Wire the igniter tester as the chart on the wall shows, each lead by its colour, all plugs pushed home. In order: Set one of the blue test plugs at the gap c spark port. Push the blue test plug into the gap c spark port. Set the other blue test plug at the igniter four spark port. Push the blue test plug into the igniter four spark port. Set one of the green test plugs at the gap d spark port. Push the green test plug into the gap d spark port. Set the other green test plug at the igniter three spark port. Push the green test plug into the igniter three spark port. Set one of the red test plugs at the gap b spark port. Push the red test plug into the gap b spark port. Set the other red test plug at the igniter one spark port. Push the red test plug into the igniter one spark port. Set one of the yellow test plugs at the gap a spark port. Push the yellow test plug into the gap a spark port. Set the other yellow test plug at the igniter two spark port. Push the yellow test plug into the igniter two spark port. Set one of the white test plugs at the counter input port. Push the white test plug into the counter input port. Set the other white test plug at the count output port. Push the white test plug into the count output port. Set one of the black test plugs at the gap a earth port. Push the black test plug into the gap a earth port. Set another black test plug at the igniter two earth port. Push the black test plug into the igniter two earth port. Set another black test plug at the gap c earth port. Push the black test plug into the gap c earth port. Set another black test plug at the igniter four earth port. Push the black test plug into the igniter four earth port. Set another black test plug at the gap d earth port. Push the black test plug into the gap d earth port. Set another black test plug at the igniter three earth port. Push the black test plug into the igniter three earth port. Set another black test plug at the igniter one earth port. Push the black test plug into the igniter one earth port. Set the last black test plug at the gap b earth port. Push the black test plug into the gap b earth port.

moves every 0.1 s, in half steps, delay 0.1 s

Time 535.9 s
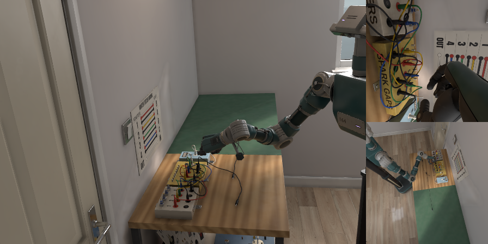C520 R513669616489573567401499485010t518529607i517565608m506544575r490540566l479539559e598666638

R532496460466520495500
R533498462467520497500
R534500464468520499500
R534504464466518500500
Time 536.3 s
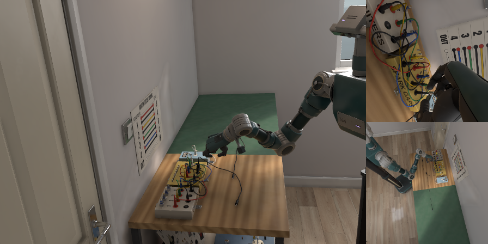C520 R521669607500589546400499501010t518529607i517565608m506544575r490540566l479539559e599671629

R533508462466518500500
R533510462467520502500
R533510462467520504500
R534514464467518504500
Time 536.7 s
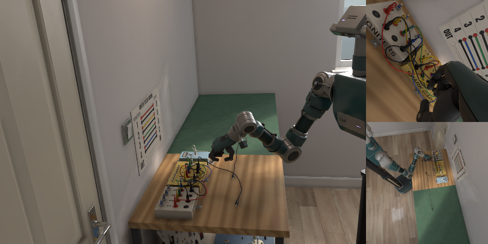C520 R526672599502597525401499513010t518529607i517565608m506544575r490540566l479539559e604675620

R534518464465518504500e543520473
R532522465466520506500e543516495
R532524465467520508500e548516503
R534528464467518510500e552514515
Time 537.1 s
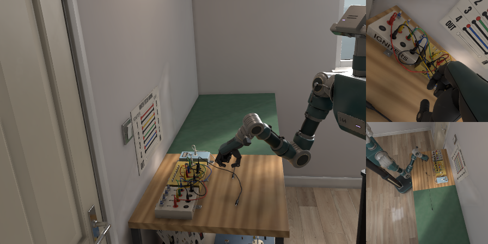C520 R533677590499600498404499529010t518529607i517565608m506544575r490540566l479539559e614679617

R535534463467518510500e557510526
R535540461468520512500e564508527
R533544462468520512500e569508524
R530546467474516510500e564504523
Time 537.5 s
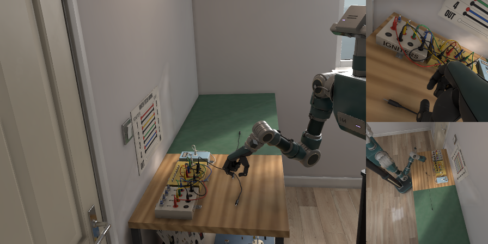C520 R539686581489596476409499541010t518529607i517565608m506544575r490540566l479539559e627681622

R526542473479512508500e557502515
R515526484488508507500
hold
hold
